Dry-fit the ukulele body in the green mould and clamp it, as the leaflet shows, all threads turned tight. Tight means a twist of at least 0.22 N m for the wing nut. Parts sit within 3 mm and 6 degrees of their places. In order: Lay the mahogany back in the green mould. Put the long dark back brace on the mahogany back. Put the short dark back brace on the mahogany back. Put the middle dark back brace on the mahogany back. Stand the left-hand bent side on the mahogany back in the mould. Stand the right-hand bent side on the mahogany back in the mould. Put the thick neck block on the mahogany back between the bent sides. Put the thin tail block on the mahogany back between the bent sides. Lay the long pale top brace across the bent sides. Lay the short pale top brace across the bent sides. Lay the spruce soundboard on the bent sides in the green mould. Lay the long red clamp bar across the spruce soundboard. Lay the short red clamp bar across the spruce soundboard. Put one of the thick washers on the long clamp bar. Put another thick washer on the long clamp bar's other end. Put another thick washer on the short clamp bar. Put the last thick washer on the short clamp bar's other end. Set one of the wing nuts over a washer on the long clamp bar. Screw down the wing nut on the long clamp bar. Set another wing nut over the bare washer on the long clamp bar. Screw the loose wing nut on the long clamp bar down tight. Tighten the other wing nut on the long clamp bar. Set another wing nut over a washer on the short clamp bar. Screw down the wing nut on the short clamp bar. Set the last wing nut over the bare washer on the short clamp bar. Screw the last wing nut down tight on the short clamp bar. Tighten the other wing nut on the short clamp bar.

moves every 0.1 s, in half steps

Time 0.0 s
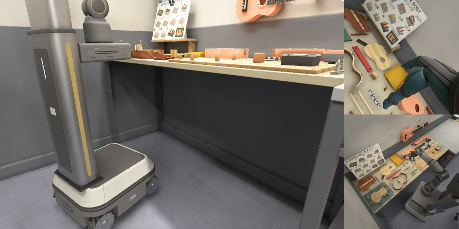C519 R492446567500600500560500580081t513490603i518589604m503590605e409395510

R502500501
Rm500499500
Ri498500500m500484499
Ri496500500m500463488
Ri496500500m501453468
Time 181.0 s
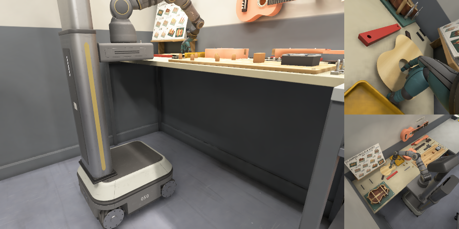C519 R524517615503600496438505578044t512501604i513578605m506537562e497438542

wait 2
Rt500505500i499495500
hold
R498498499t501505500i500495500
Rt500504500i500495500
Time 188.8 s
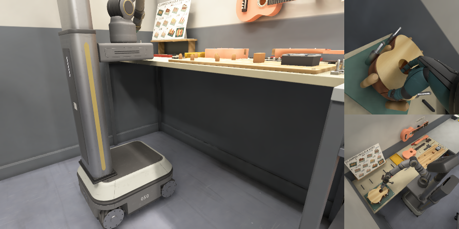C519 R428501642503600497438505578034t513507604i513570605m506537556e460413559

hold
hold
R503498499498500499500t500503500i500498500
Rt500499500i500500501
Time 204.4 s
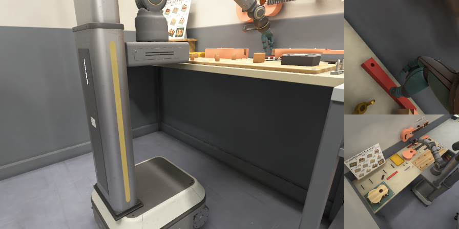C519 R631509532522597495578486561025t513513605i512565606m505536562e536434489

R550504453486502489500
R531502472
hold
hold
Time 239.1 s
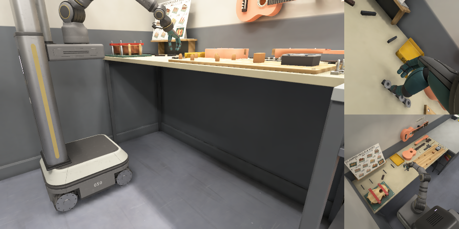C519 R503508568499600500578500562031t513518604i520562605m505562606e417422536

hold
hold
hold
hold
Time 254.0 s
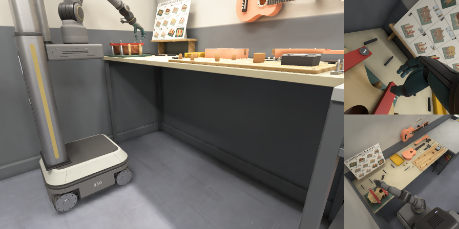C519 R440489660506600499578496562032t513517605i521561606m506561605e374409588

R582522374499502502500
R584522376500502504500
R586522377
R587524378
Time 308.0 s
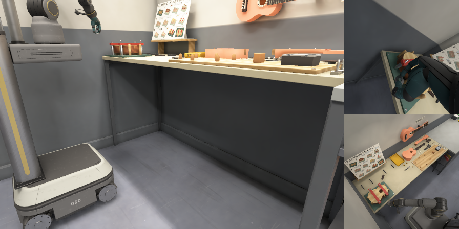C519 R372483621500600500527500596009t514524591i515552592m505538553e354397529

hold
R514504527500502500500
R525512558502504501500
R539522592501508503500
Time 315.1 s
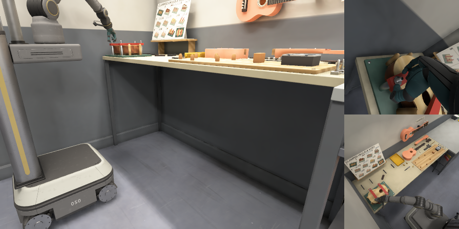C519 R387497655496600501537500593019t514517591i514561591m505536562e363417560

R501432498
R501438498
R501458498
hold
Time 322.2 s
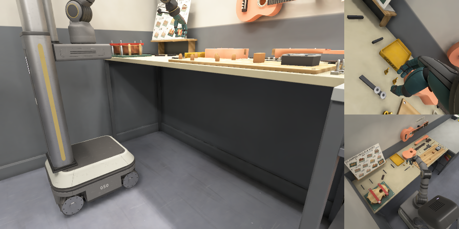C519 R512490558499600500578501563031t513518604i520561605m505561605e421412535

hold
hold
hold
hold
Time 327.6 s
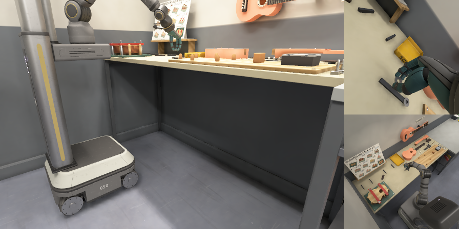C519 R504508569500600500578500562014t513525604i520550606m505552605e425415535

R421470609
R420472610
R420474610
R421476613
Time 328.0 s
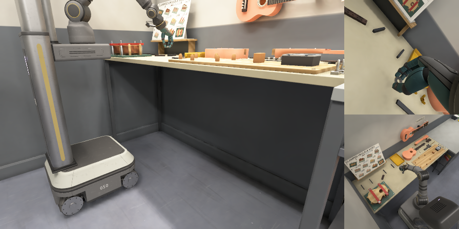C519 R491504587501600499578500562014t513525604i520550606m505552605e417408544

R422476612
R422476612
R420474610
R421474613
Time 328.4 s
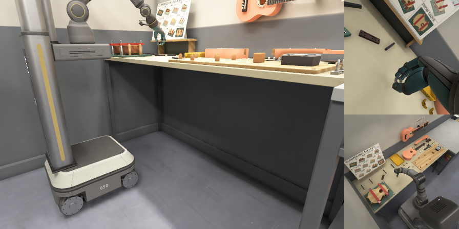C519 R478500606500600499578500562014t513525604i520550606m505552605e408404555

R421474613
R421476613i499495498m500495498
R418474614
R418476614
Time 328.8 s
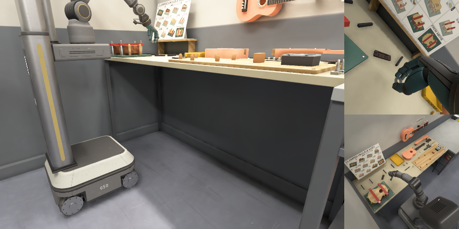C519 R467496621500600499578500562014t512525604i520550605m505553605e398403566

R418476614
R418476614499498497500
R418478614
R418480614e429528557
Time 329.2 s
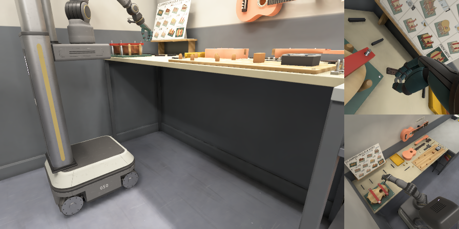C519 R454493640501600499578500563014t512525604i520550605m505553605e387405576

R419482608
R429486592
R441490572
R464496543
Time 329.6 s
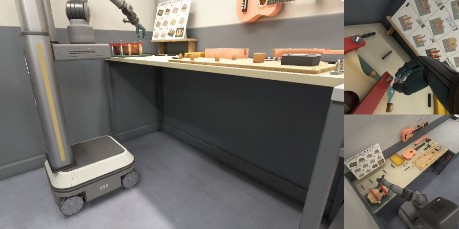C519 R442490657502600499578500563014t512525604i520550605m505553605e378410584

R482498522
hold
hold
hold
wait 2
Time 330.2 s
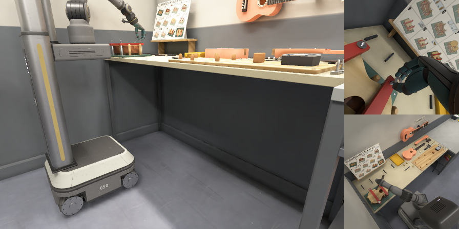C519 R440490659502600499578500563014t512525604i520550605m505553605e376411585

Rt502510498
R504498498
hold
hold
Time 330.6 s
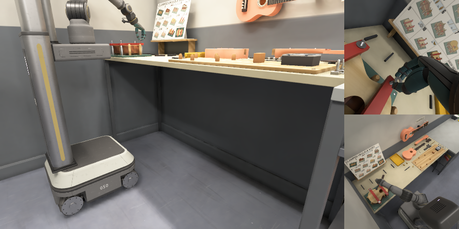C519 R440490659502600499578500563014t513525604i520550605m505553605e376411585

hold
R500504500
R500510500
R500512500
R502510501
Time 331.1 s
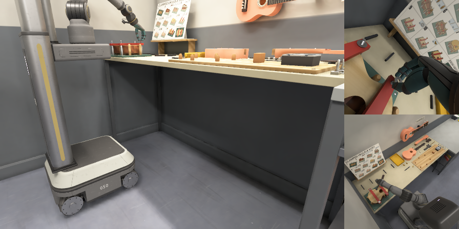C519 R440492659502600499578500563014t513525605i520550605m505553605e376411585

R503506499
hold
hold
R503500499
R502500501
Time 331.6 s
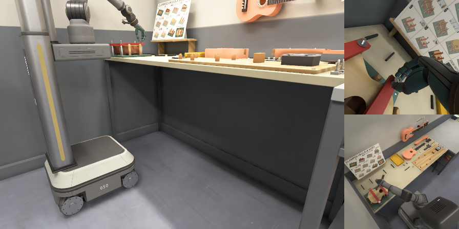C519 R440492659501600499578500563014t513525605i520550605m505552605e377411586

hold
R500502500
Rt500510497i499496499
hold
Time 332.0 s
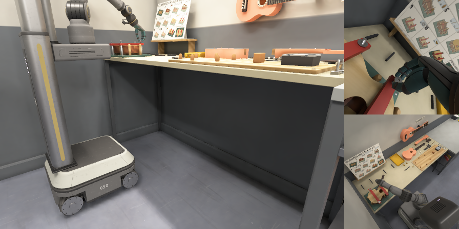C519 R440493659501600499578500563014t513525604i520550605m505552605e376412586

R499500497
hold
R502498497
hold
R503500499
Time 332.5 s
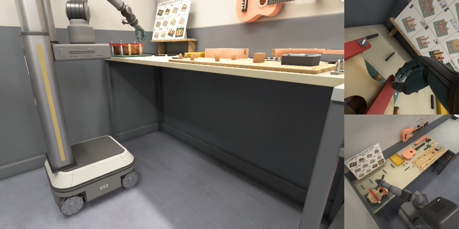C519 R440493659501600499578500563014t513525604i520550605m505553605e376411586

hold
R503502499
hold
hold
hold
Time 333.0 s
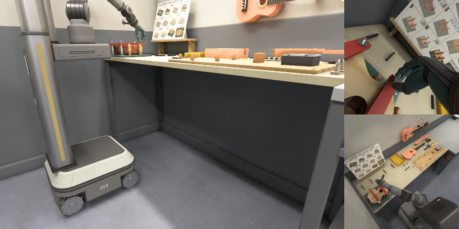C519 R440493659501600499578500563014t513525604i520550605m505552605e377412586

R500506500490502494500
R499510502481502486500
R498514503477500481500
R499512502478500479500
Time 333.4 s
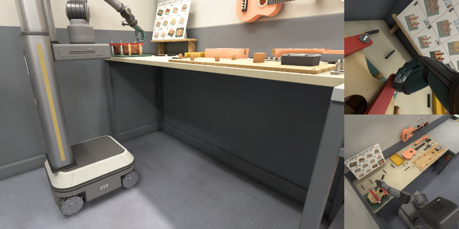C519 R440494659507599491578500563014t513525604i520550605m505553605e373415589

R500508500483500485500
hold
Rt499510497
hold
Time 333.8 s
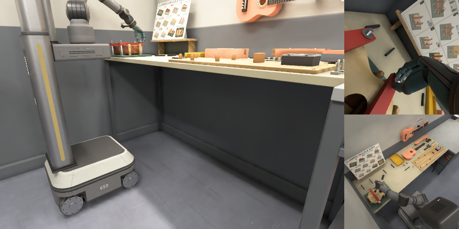C519 R440495659513598484578500563014t513525604i520550605m505552605e370418592

hold
Rt499507498i499497499m500497499
Rt500502500i500499500m500499500
Rt500499500i500501500m500501500
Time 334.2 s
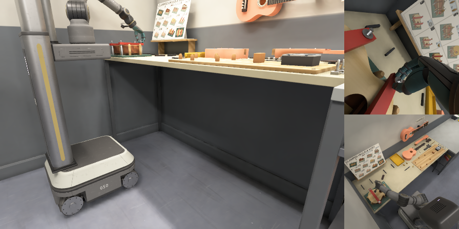C519 R440495659513598484578500563014t512524604i520550605m506553605e370418592

Rt500499500i500502500m500501500
Rt500498500i500502500m500502500
Rt500498500i500503500m500502500
Rt500494500i500510500m500506500
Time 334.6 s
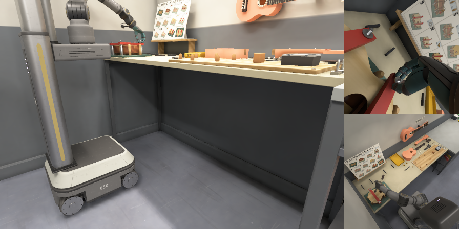C519 R440495659513598484578500563018t512522605i520551605m506555605e370418592

Rt500492500i500512500m500506500
Rt501492500i500512500
Rt501496500i500505500
R501496498i500499500
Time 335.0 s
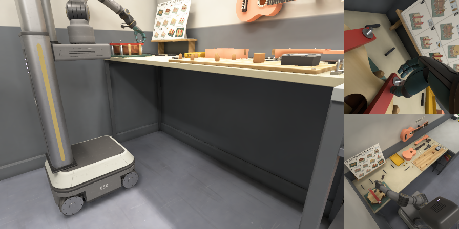C519 R440495659513598484578500563034t513515604i520564605m506561605e370418592

R501482498
R503464499t500501500
R503450499t500502500
R503448499
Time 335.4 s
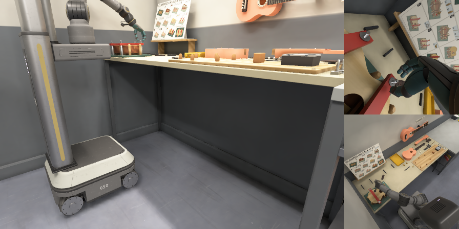C519 R440491659513598484578500563033t513516604i520561605m506561605e370417590

R501462498t500502500
hold
hold
hold
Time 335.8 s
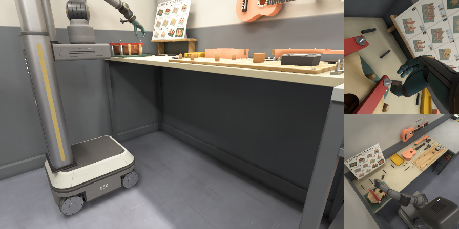C519 R440487659513598484578500563031t513517605i520561605m506561605e370415589

hold
R520504475502500501500
R540510447503500502500
R561518416505500503500
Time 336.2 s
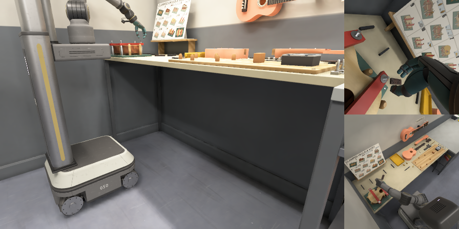C519 R444487654513598485578500563031t513517605i520561605m506561605e371414588

R576522396505500503500
R582524386504500505500
R585524381504500505500
R585526381504500505500
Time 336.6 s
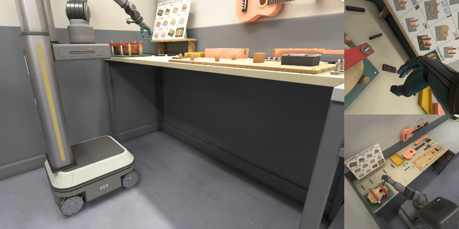C519 R455491639511599487578500563031t513517605i520561605m506561605e379407580

R585526381505500503500
R587524382505500503500
R587524382505500503500
R587524382506502506500
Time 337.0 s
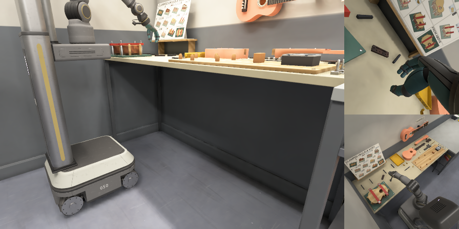C519 R470496617508599490578500563031t513517605i520561605m506561605e392403571

R588524380507502504500
R587524378507502504500
R587522378505500503500
R587522378505500503500
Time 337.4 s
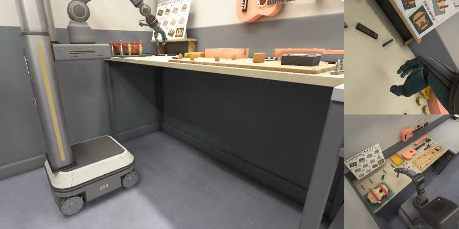C519 R483500598506600493578500563031t513517605i520561605m506561605e406403557

R588522380507500504500
R588522380
R589524379507502504500
R587524378507502504500e556546424
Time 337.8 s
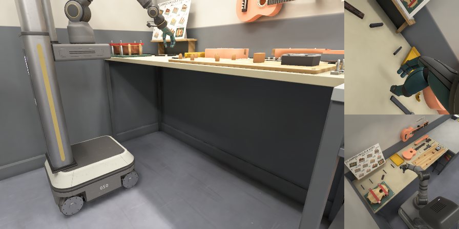C519 R497504579503600496578500562031t513517605i520561605m506561605e418409542

R586526379
R585526381505500503500
R583528384505500503500
R572524399505500503500
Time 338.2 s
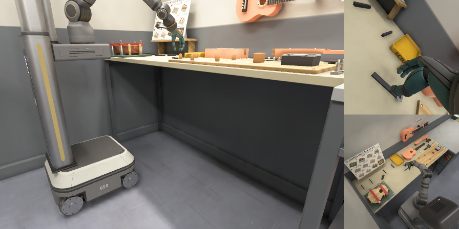C519 R511508560501600499578500562031t513517605i520561605m506561605e426417532

R557520420
R533514450
R516508474
R506502490
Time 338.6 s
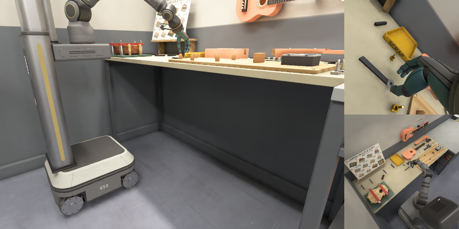C519 R516511552501600500578499562031t513517605i520561605m506561605e430424527

hold
hold
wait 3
R500500504
hold
